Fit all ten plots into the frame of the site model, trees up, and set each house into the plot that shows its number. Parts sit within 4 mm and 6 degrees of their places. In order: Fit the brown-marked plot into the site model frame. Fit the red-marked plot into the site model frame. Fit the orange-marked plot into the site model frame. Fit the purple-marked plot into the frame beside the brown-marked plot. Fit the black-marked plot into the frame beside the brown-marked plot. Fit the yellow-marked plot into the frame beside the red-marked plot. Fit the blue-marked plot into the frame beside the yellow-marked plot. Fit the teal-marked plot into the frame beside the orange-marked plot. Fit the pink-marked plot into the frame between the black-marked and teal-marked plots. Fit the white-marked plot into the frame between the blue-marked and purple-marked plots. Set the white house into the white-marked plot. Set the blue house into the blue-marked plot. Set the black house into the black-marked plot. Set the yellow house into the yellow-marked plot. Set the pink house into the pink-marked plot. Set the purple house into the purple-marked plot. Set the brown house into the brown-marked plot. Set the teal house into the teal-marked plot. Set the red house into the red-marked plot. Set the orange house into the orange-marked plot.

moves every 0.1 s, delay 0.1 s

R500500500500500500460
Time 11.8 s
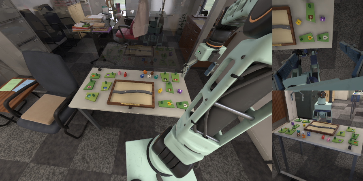C550 R586594358501600501599499513138e547502282

R500502502500502500460
R500506505500505500460
R501513512500512500460
R501520518500519500460
R501527525500526500460
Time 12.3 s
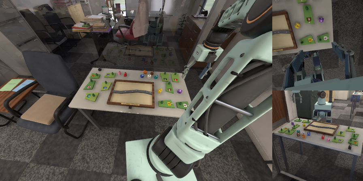C550 R587597361501600501600499503098e549503285

R501533532500532500460
R502537534500536500469
R502539535501538500500
R502538535501537499500
R502538535501538499500
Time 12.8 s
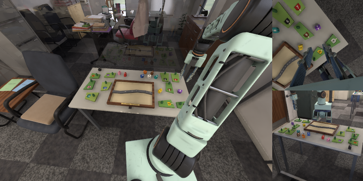C550 R587617380500600500579500439038e556512303

R501538535501538500500
R501537534501538500500
R502535534501537499500
R502531533500536499500
R501525529501532500500
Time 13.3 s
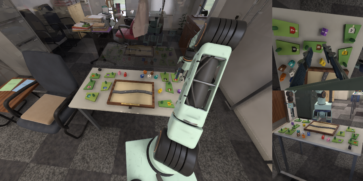C550 R588636397500600500527500404038e558528324

R501518524501526500500
R501511517501519499500
R500507510501512499500
R500503505501506500500
hold
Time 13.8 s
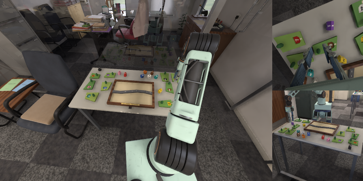C550 R588645409500600500482500402038e556541334

hold
R500500500500500500500
hold
hold
R497502501
R492506502e500500500
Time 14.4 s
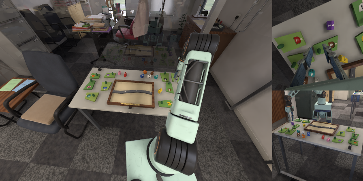C550 R588645409500600500481500402038e556541335

R486513503
R482521504501499499500
R484525504
R493524502
R499519500
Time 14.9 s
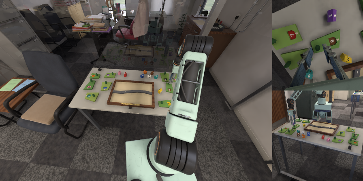C550 R581655411501600501482501402038e554543337

R500513500
R500506500
hold
hold
R500499500500500500472
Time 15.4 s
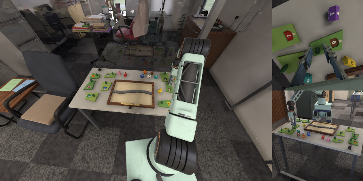C550 R581660411501600501482501402038e554546339

hold
hold
hold
hold
hold
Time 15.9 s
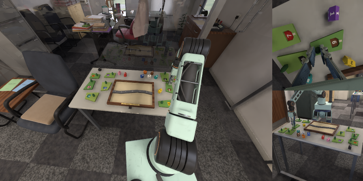C550 R581660411501600501482501402018e554546338

hold
R500496500
R500490500
R500478500
R500464500500499500500
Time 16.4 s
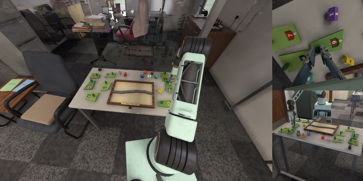C550 R581657410501600501482501402017e554545338

R495459496500492500500
R488462489500480500500
R481473482499469500500
R475483477499460500500
R471493474499454500500
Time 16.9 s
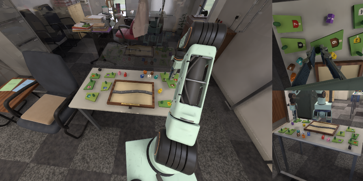C550 R575639405501600502518502402017e551532329

R471497474499453500500
R471499474499454501500e503483479
R471500473499454501500e504485479
R471500472500453500500
R470499473501453500500
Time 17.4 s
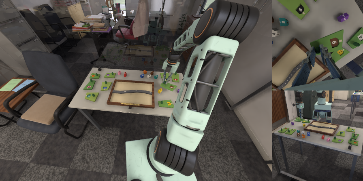C550 R560637391500600502583501444017e551520317

R471499473501453500500
R472500472501453499500
R471500472501453498500
R471500472501453498500
R472500472501453498500
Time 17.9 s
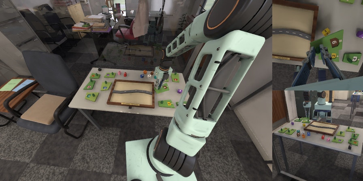C550 R542637375501600506592497539017e549511305

R472500472501453498500
R472502472501454497500e498492483
R473505473502456497500e499494487
R478513477501463498500e499498496
R485522484501474498500e500503509
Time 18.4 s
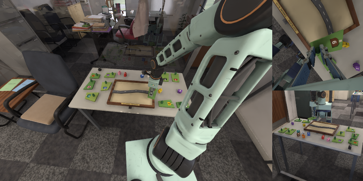C550 R529639361501600509536491593017e546506296

R491524491501485499500
R496518496501494500500
R499510500
hold
hold
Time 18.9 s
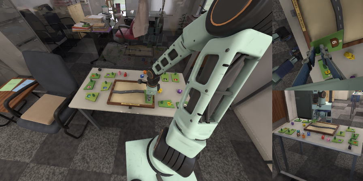C550 R524649356500599511510489599017e546509301

hold
R500501500
R500508501
R500514502501499501500
R500513502
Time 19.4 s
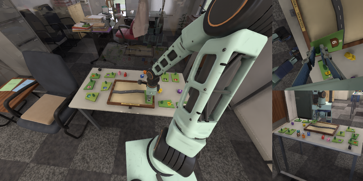C550 R524650356500599511510489599017e546510303

R500510500
R501506499
R501504499
R501502498
R500501497
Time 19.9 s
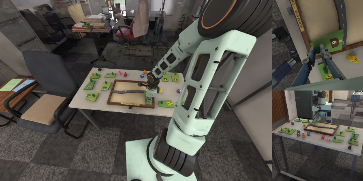C550 R524656356499599512509489599017e546512307

R500500498498500500500
R500500500495500501500
R501501501494500501500
R501502500495500501500
R501503500496500500500
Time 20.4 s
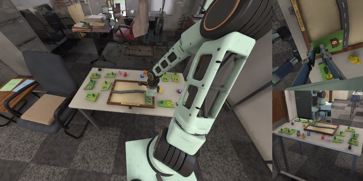C550 R524656356498600505509495599017e549514309

R501504500496500500500
R501504500
R501503500
R501502500
hold
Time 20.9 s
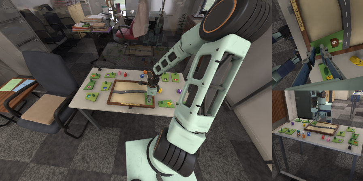C550 R525657357498600501509499600017e552516312

hold
R500502500500500500520
hold
hold
hold
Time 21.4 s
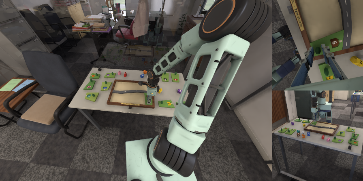C550 R525658357498600501509499600035e552517312

hold
hold
R501495500
R501488500
R500481499500500499500
R500477500
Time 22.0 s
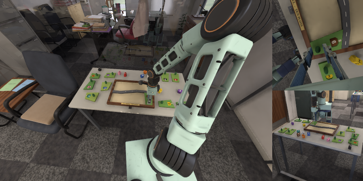C550 R525655357498600501509499600038e552515310

R499480500
R500487500
R500494500
hold
hold
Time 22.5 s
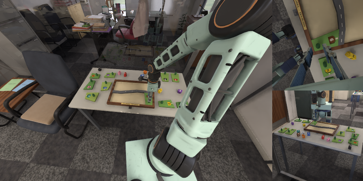C550 R525647357499600501509499600038e551511304

hold
B504499496
B515497485
B531494471
B544491458
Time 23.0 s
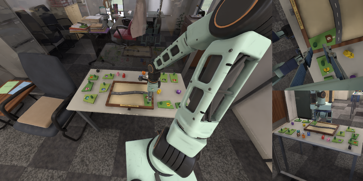C550 R525646357499600501509499600038e550511303

B551489451
B552488451
B546490456
B535492466
B520496480
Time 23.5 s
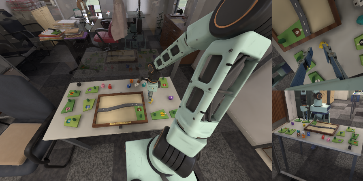C551 R525647356499600501509499600038e550511301

hold
hold
hold
R500500501500500499500
hold
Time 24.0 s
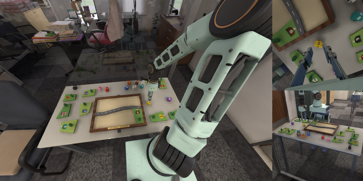C550 R525647357499600501509499600038e551511304

R500500500
hold
hold
hold
R502500505
R505500512500499500500
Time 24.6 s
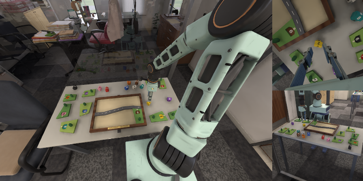C550 R525647357500600501509499600038e550511304

R510500522500497500500
R515500531500497500500
R519500543500496500500
R522500550500495500500
R524500555500494500500
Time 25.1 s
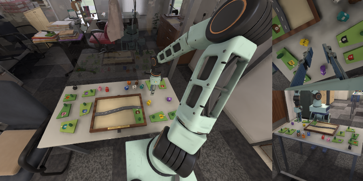C550 R533646374500600500503500600038e556517311

R524500555500494500500
R524500555501495500500
R524500555501495500500
R523500553501495499500
R522500549502495499500
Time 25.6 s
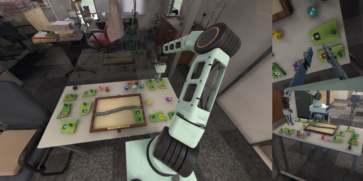C550 R546646404499600499493501600038e563535327

R518499541502496500500
R514499531501497500500
R508500522501498499500
R504500513
R502500506
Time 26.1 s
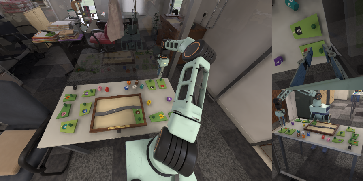C550 R554646422500600499487501599038e562551338

hold
hold
hold
R505503501
R510507502500499500500
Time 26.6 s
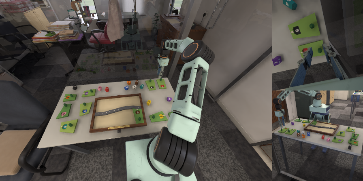C550 R554646423500600500487500599038e561551339

R515516502
R516523502
R511524502
R504522501e506513501
R501515501501500500500
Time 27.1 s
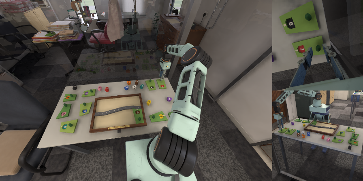C550 R561656424500600500486500599038e564558340

R500509500
R500504499
hold
R500500500
hold
R500500500500500500472
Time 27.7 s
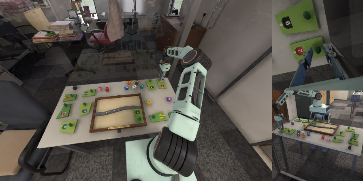C550 R561660424500600501486499599038e565561341

R500500500
hold
hold
hold
hold
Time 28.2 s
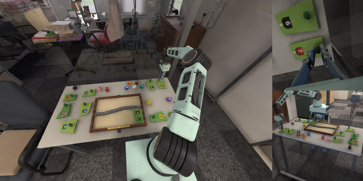C550 R561660424500600501486499599018e565560341

R500499500
R500494500
R500486500
R500474500
R498463499
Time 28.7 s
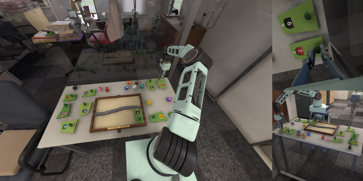C550 R561657424500600501486499599017e565559340

R489459495
R478463489
R462474482
R450487476
R443496474
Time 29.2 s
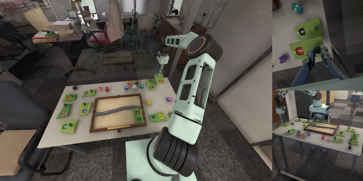C550 R548638418500600501486499599017e561544335

R442499473e483480493
R442500473e482483494
R442500473e479485495
R443500472e477487496
R442500472e476489497
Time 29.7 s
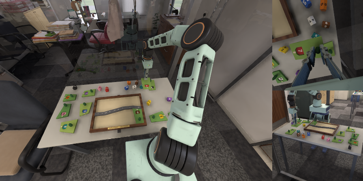C550 R516638403500600501486499599017e551532330

R441500473499500500500
R442500473498500500500
R443500472
R442499472498500501500
R442499473498500500500
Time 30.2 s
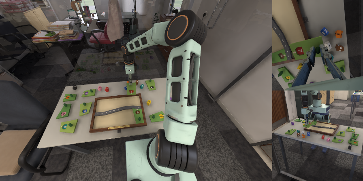C550 R484638387500600499486501599017e536527329

R442500473498500500500
R442500472498500500500
R442500472498500501500e470508504
R442500473498500501500e469511505
R443501473498500500500
